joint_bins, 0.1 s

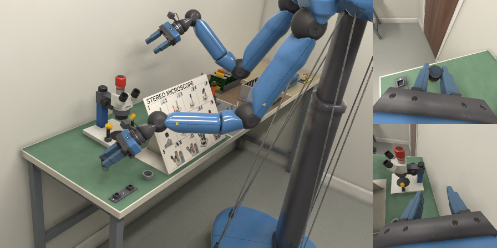R joints 5 20 115 30 -86 125, 646 -153 349, 70 44 -55, 70 -59 41, 55. L joints 15 17 73 -20 -39 -151, 680 427 102, 70 41 -58, 54 -84 5, 29. Torso joints 740. Base. Camera 362 1542 857, 5 -89 -46, -99 -11 11

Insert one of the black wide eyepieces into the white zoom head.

128 128 128 128 128 128 149 121 130 138 124 116 140 0 128 128 128 128
